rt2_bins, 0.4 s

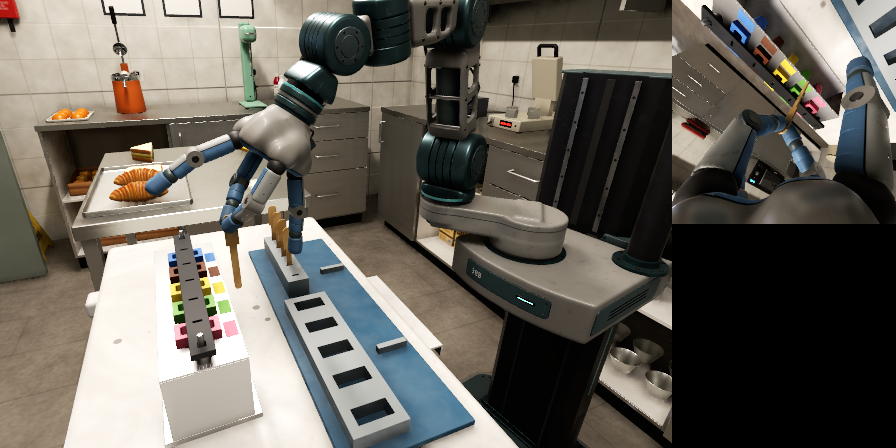R 638 -69 1083, 57 -8 -82, 14 99 0, 0, tips 0 -8 157, 106 0 152, 0 8 157, -100 0 154. Base. Camera 776 420 1297, -48 -77 -41, -85 53 0

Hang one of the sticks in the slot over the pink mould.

0 172 161 138 128 128 128 254 128 128 128 122 128 131 128 128 128 128 128 128 128 128 128
